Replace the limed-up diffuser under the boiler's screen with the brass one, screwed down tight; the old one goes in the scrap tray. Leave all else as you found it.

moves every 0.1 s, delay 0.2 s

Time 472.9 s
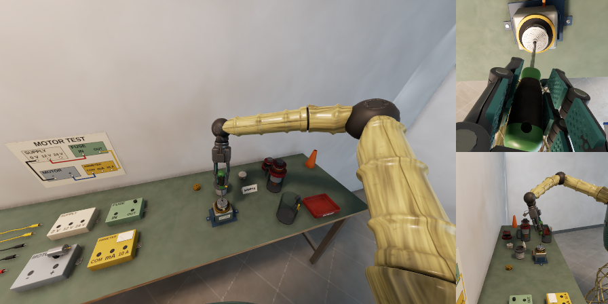C534 R493622380505595470600498509031e598540352

R494500496500455501500e481502507
R495500496500456500500e485502505
R497496496500468501500
R499491498499486501500
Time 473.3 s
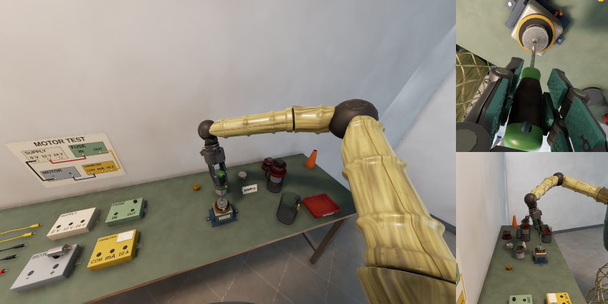C534 R491622379523595480571498570031e589540355

R501489501499504501500
R501493504500518500500
R503497505500533500500e511500497
R506499504500547500500e520500494
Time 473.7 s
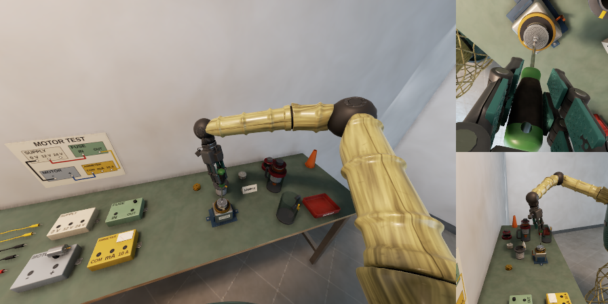C534 R491619379522596480571499570031e590538355

R509499502500554500500e526498491
R510499500500555500500e532496487
R509499498500556500500e534493484
R508499496500556500500e534489481
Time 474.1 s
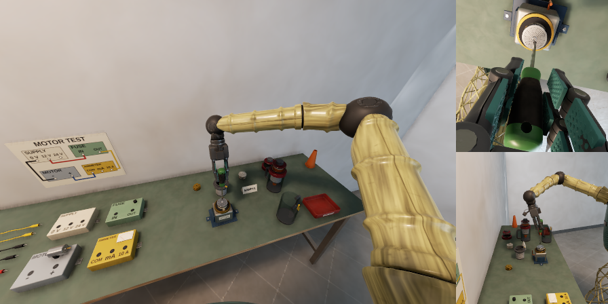C534 R494619381502595470600498500031e600538351

R507500495500554500500e532485479
R506499494500552500500e529482478
R505499493500550500500e523478478
R504499493500547500500e516474479
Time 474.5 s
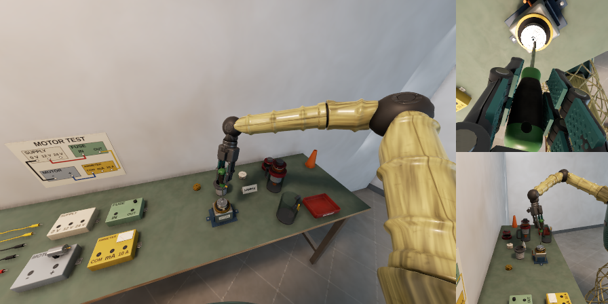C534 R497619379479595479568498426031e614531342

R502499492500545500500e508470480
R501499492500543500500e501466480
R500499493500541500500e491463482
R499499493499539500500
